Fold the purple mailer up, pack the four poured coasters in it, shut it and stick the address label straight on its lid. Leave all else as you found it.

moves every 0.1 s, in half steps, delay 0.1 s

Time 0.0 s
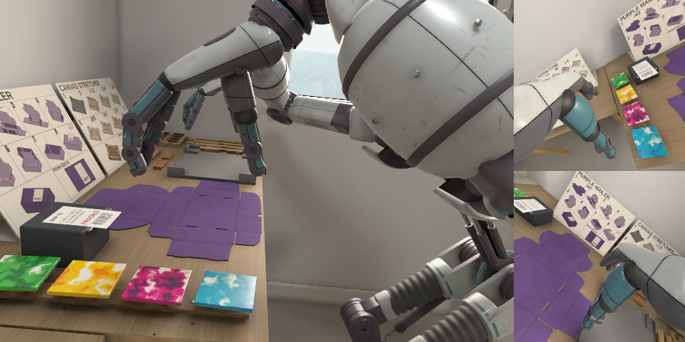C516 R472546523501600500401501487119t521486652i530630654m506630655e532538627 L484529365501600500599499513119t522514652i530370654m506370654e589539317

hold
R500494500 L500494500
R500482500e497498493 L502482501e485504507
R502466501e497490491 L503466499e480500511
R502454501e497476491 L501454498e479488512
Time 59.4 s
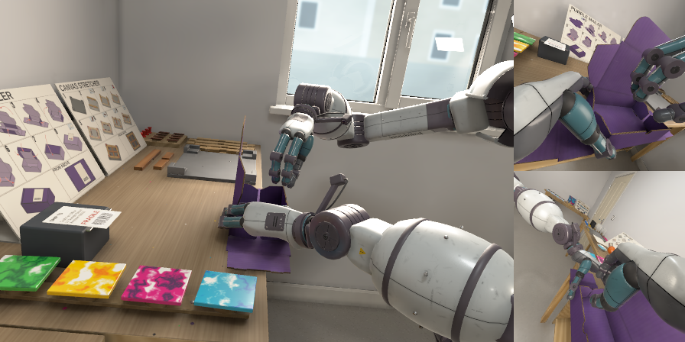C516 R520561456485594469457465417042t521527653i530589655m506589654e592551590 L511585446497552585600507500119t521515651i530361647m506365652e622559321

R424500452e455492438 Le497492498
R425500468499504502500e466494450 Li500507502m500508501
R429502483
R436508490
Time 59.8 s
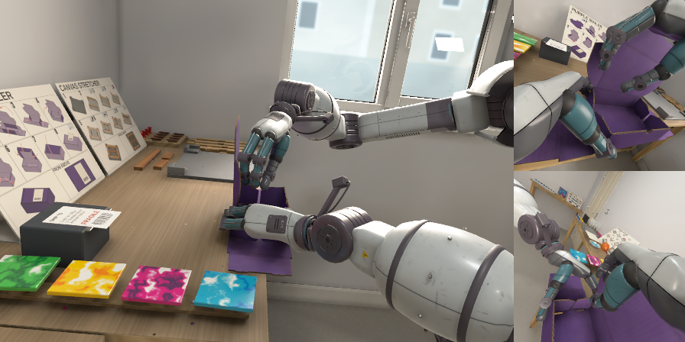C516 R504560445483594471452466419041t521527653i530589655m506588654e582549576 L511586445496553585600508500119t522515651i529361647m506365652e622557320

R443514495m500503501
R451518498m500504501 Lt498485503i502506503m499509502
R468516500m500505501
Rm499506502
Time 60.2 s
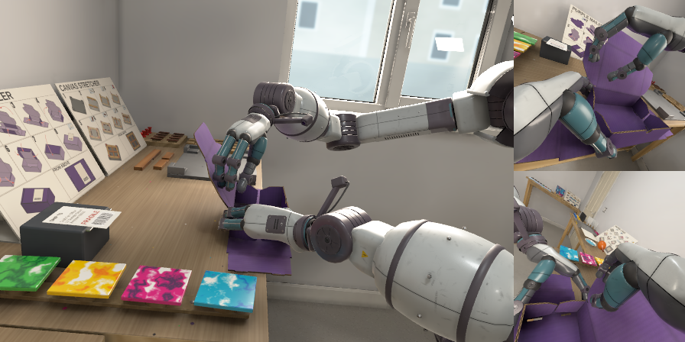C516 R491563444483594471452466419040t521527653i530589655m506586653e578549568 L511586445497552585600507500119t523514651i528361647m506364652e622557320

Rm499507502 Lt496486503i503508503
Rm499507502
Rm499507502
hold
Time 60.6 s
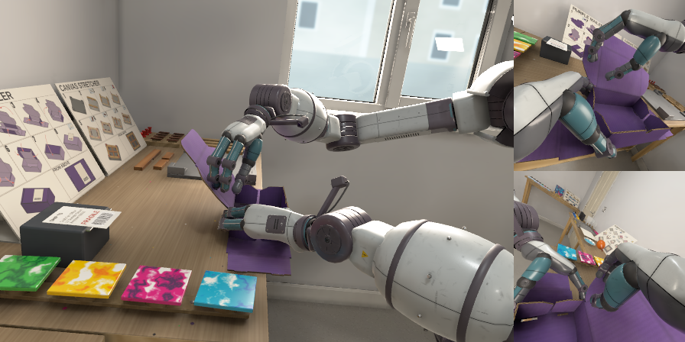C516 R491563444482594470452466419041t521527653i530589655m506587654e578549568 L511586445496552585600507500119t522514651i528361647m506364652e622557320

Rm500507502
R506500499t500502500i500498500m500502501
R544494503t500506500i500495500m500496501
R584488509t500509500i500492500m500492500e528502548 Li504506503
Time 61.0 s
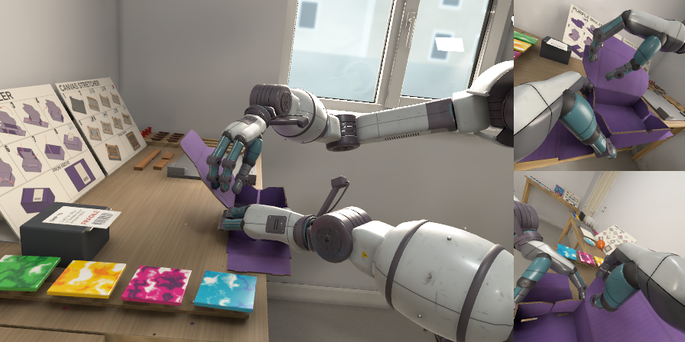C516 R492563444482594470452466419040t521528653i530588655m506589654e579550570 L511586445496552585600507500119t522514651i529362647m506364652e622558320

R602490524500496500500t500505500i500493500m500489500e538502565
R601492540500492500500t500504500i500495500m500495500e545504572
R588504563497480501500t500504500i500495500m500496500e556508580
R573506582493470500500
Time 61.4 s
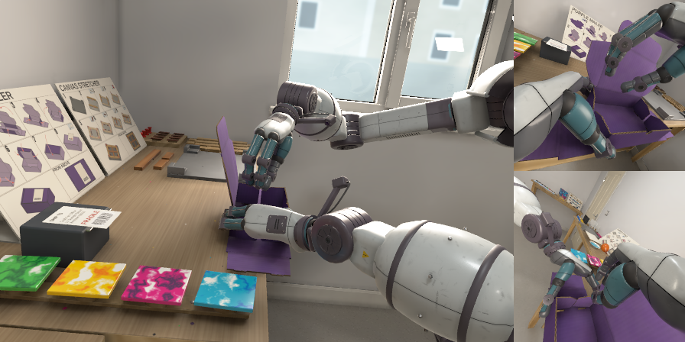C516 R510561448482594470454465418025t521535653i530580655m506579655e586550581 L511586445496552585600507500119t521514651i531361647m507364652e622558320

R561508595491464499500t500504499i500497499m500497499
R555510596490464500500t500501500i500499500m500499500
R555514596487468501500m500501500
R559520594484472501500m500501500
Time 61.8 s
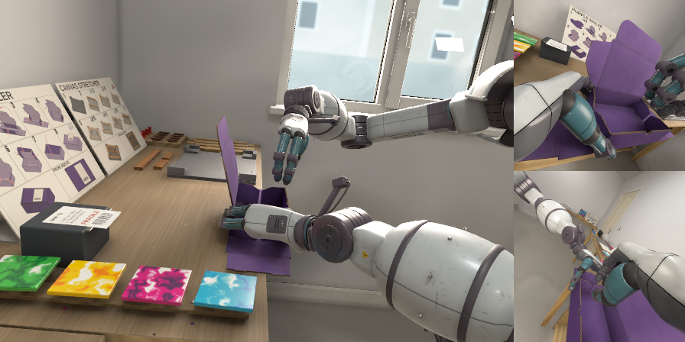C516 R524562467488591461475459412017t522539653i530576654m506576654e600552598 L511586446496552585600508500119t521514651i531361647m507364652e622558320

R564534588477476501500
R564546580470480501500e604544550
R559556572467486502500e604540543
R551560567466488501500e597548525 Lt499486503i501506502m497510502
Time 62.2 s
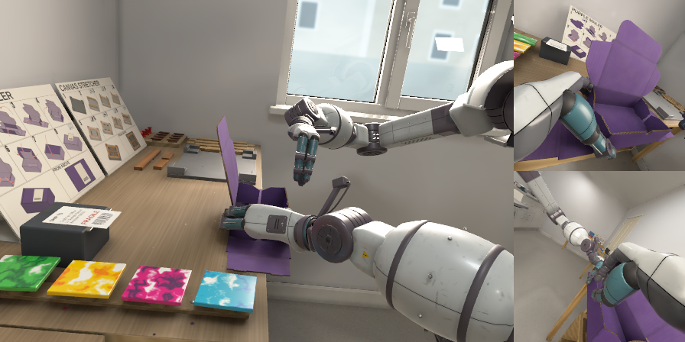C516 R539569486493582443492442419018t521538653i529577655m506577654e626562612 L511586446496552585600508500119t521514651i531361647m507364652e622558320

R539564563466490501500
R526562564463494501500
R516556562463500501500
R509550554464506502500
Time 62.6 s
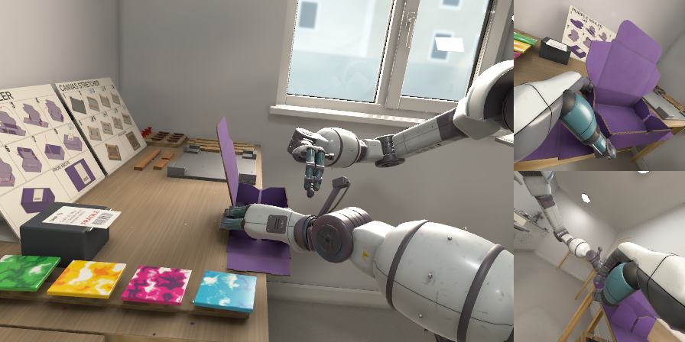C516 R546581499495564423497423436018t521538653i529577655m506577654e644576612 L511586446496553585600508500119t521515651i530362647m506365652e622557320

R505542545466514503500e572588455
R506536538469518503500e580604434
R505534535471522504500e581600422
R504534537472524505500e578588418 L500502500
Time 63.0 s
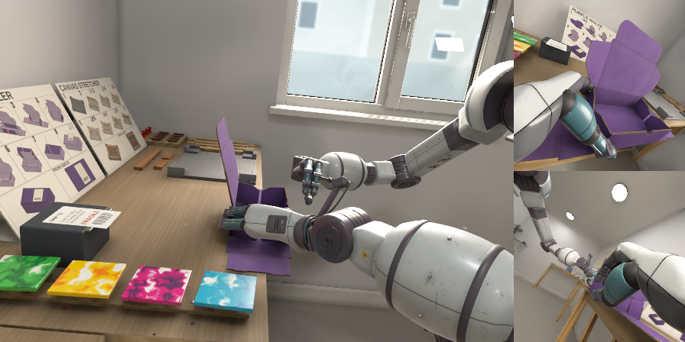C516 R547588507486546412494411455018t521538653i529577655m506577654e656591604 L511586446496553585600507500119t521515651i530362647m506365652e622558320

R503542546475526505500e578584411 L500506500
R500550556479530505500e574580403 L500508500
R486560566485530504500e551558419 L500510500
R467564569491528503500e519532448 L500514500
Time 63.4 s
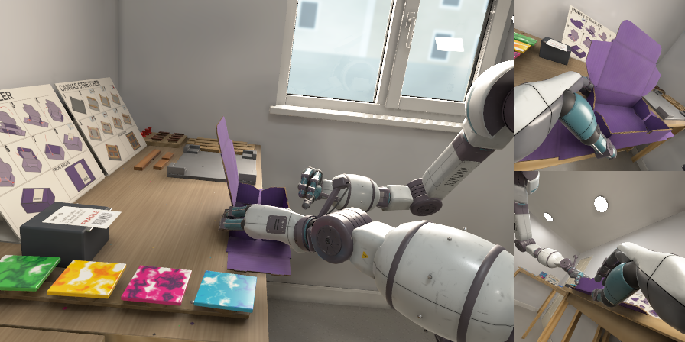C516 R547595517467529410491404473018t521538653i529577655m506577654e672609585 L511586445496552585600508500119t522515651i531362647m506365652e622558320

R441556554496518502500 L499516502
R428544531499510502500 L499518502
R445524513
R478512504501502498500 L502516501
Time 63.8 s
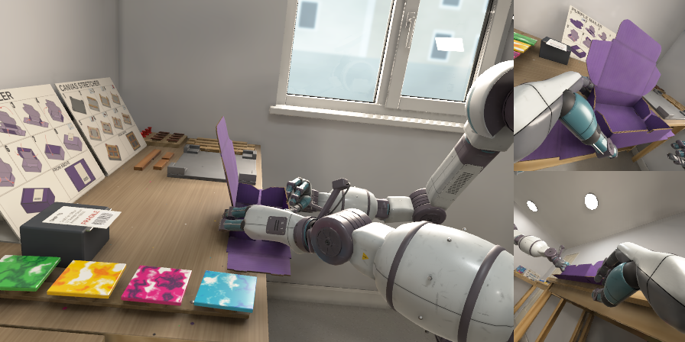C516 R536606528454523414490403479018t521538653i529577655m506577654e669613576 L511586445496553585600508499119t524514651i532361647m506365652e622557320

Lt492485502m499509501
hold
hold
hold
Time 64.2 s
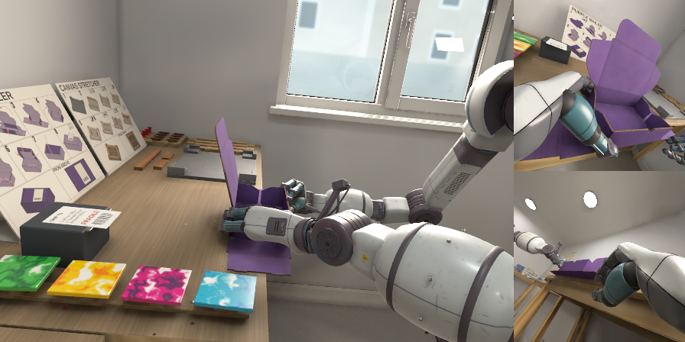C516 R533608529454524415489403479018t521538653i529577655m506577654e666614575 L511587445496553585600508500119t525514650i533361647m506365652e622558320

hold
R496502499
Lt491486503m500510502
hold
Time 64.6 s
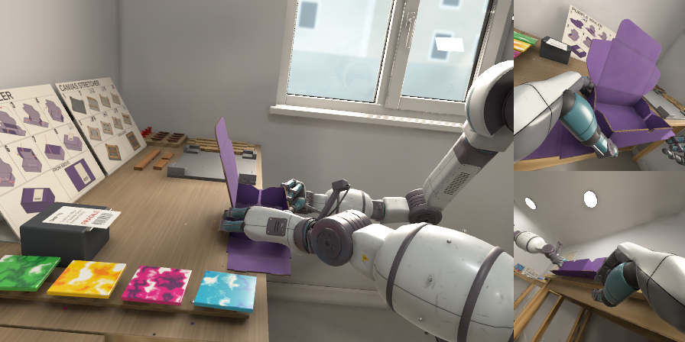C516 R533608529454524415489403479018t521538653i529577655m506577654e666614575 L511587445496553585600508500119t525514650i533361647m506365652e622558320

hold
R478500492499498502500
R457500485497496501500e450498492
R448496481498492499500
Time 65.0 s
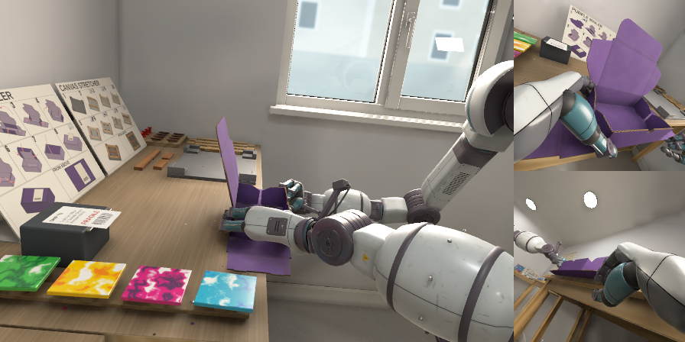C516 R529608527455523414490403480018t521538653i529577655m506577654e661614574 L511587445496553585600508500119t523514651i533361647m506364652e622558320

R455490484500492500500
R472470491503494499500
R489452498507496497500
R499438504509496497500m500500501e499474543
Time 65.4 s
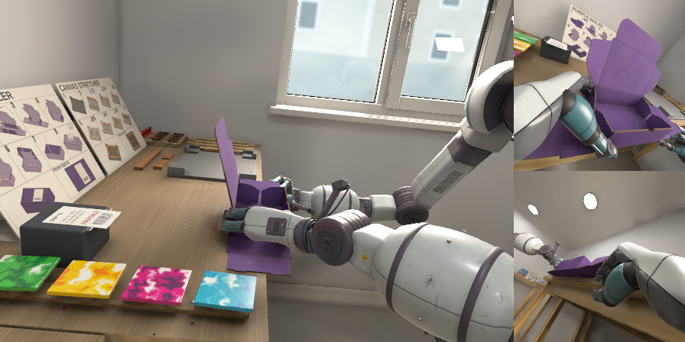C516 R522602525460525412490403478018t521538653i529577655m506577654e653611575 L511587445496553585600508500119t523515651i533361647m507364652e622558320

R501434506512496494500e500468553
R499426494516494491500e492460560
R498422482520492492500m500501500e483452564
R495420468526490491500e470442564
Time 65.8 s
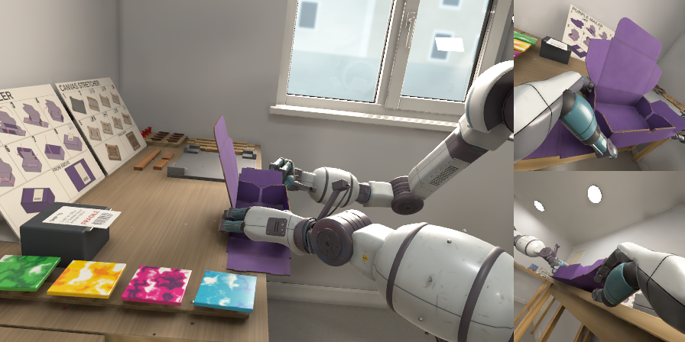C516 R523589524464535413487406468018t521538653i529577655m506576655e652605584 L511587445496553585600508500119t523515651i532360647m507364652e622558320

R491426457527490489500m500502500e454436560
R479436449526488491500e432434546 Lt492486502i498506502m500510501
R469450450525486493500
R476470469515490496500i500501500m500502500 L499512502
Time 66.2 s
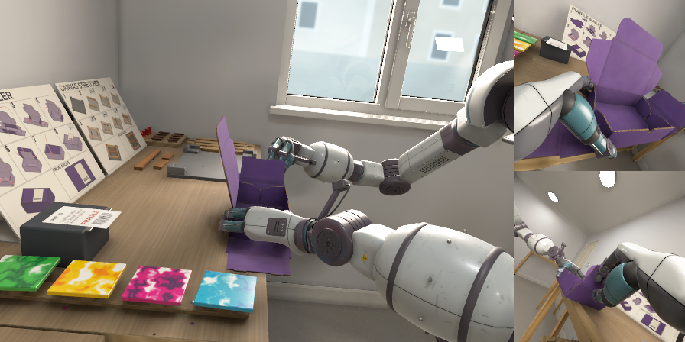C516 R519574514476555420484417447018t521538653i529576655m506577655e637589598 L511587445496553585600508500119t522514650i532361647m507364652e622558320

R491490489
hold
hold
R489494466511496498500i501501500
